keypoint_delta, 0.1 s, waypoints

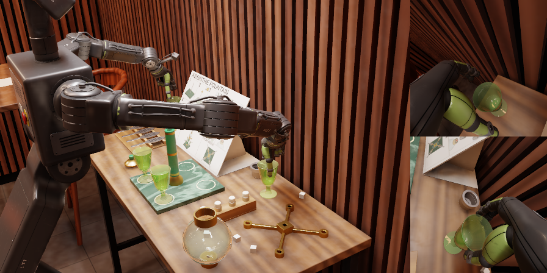R 153 755 1329, 0 100 1, 3 -1 100, 62, tips 15 11 125, 23 94 126, 6 81 125, -10 43 56, -22 42 51. L -197 706 1960, 20 98 -2, -10 0 -100, 96, tips 15 9 124, 24 -103 125, 6 -103 125, -10 -40 66, -21 -39 60. Base. Camera 858, -3 43 90, 100 7 0

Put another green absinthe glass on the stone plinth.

R500499500501500513499501483t500507500i500500500m500493499r500500500l501500500 L504512517509500503492499504t500500500m500499500r500500500l500500500 B500500500
